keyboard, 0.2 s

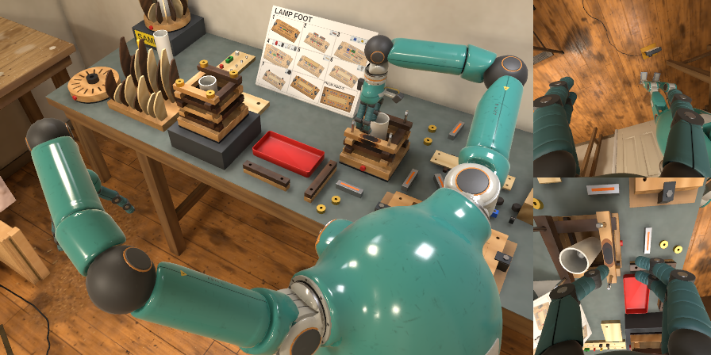R 246 895 1051, 0 100 0, -56 0 -83, 36, tips 0 -27 146, 12 26 146, -12 26 147. L -391 754 601, 0 100 1, 84 -1 54, 126, tips 0 75 145, 12 -74 147, -12 -74 147. Base. Camera 1112, -4 73 69, 100 5 0

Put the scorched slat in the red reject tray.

R> d32 f6 w3
